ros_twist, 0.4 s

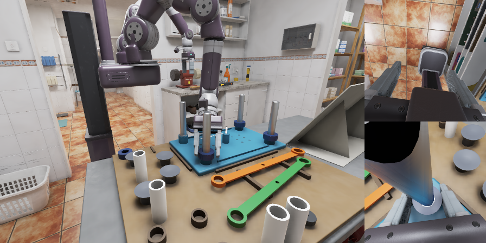R 165 -479 920, -39 -58 -72, -84 55 1, 57. L 437 180 1137, 0 0 -100, 0 -100 0, 94. Base. Camera -108 -884 1192, 40 86 -32, 90 -43 -2

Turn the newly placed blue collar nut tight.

right_twist: {linear: {x: 0.001, y: 0.047, z: 0.000}, angular: {x: 0.00, y: 0.00, z: 0.00}}
right_gripper: {position: 0.056}
left_twist: {linear: {x: 0.002, y: 0.000, z: -0.001}, angular: {x: 0.00, y: 0.00, z: 0.00}}
left_gripper: {position: 0.094}
cmd_vel: {linear: {x: 0.000, y: 0.000}, angular: {z: 0.000}}
